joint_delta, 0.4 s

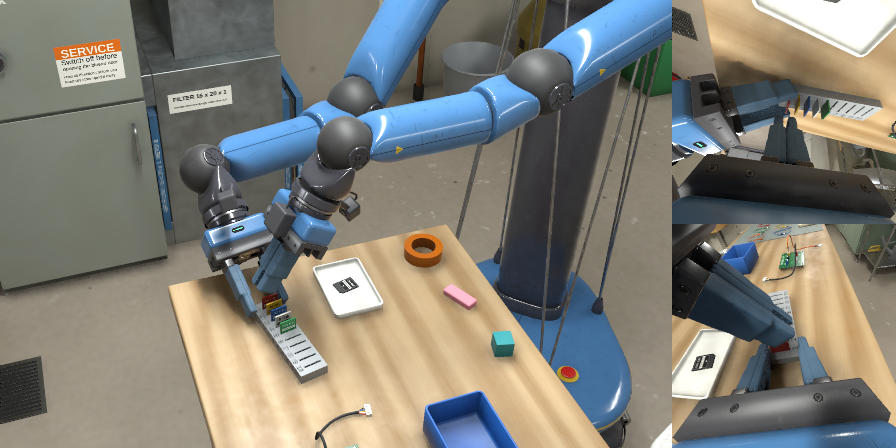R joints 21 35 65 58 -83 106, 710 -253 870, 49 71 -51, 83 -56 0, 39. L joints -37 63 31 -2 -61 3, 713 -247 914, 46 -31 -83, 56 83 0, 5. Torso joints 578. Camera 1456 204 1707, -71 -33 -62, -43 90 1

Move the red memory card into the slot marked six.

R498503496491498501487 L500503482500514500502
